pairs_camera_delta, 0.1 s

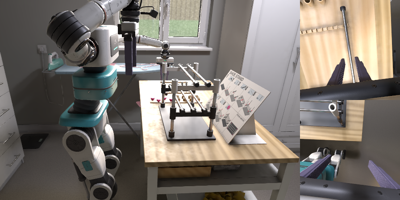R -72 -125 830, -1 93 36, -4 36 -93, 128. L 112 -169 1714, -2 93 36, -100 0 -5, 34. Base. Camera 553, 2 -93 -36

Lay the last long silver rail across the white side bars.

R: position x=+0 y=+0 z=+0 | L: position x=-1 y=+3 z=+12 rotation rx=+0.4 ry=+0.2 rz=-0.1
